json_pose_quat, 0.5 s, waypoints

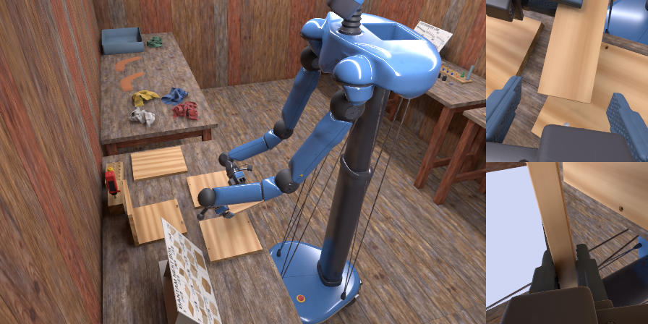R 376 -21 134, -39 80 -46, 22 -40 -89, 22. L 488 72 177, -34 -57 -75, -44 80 -40, 94. Base. Camera 551 1254 1300, -9 -80 -60, -99 11 2
{"right": {"position": [0.376, -0.021, 0.134], "rotation": [0.508, -0.829, -0.202, 0.114], "gripper": 0.022}, "left": {"position": [0.488, 0.072, 0.177], "rotation": [0.236, 0.171, -0.920, 0.263], "gripper": 0.094}, "base": [0.000, 0.000, 0.000]}

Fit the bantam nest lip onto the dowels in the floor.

{"right": {"position": [0.409, -0.039, 0.116], "rotation": [0.376, -0.848, -0.364, 0.088], "gripper": 0.000}, "left": {"position": [0.476, 0.071, 0.177], "rotation": [0.189, 0.424, -0.847, 0.260], "gripper": 0.022}}
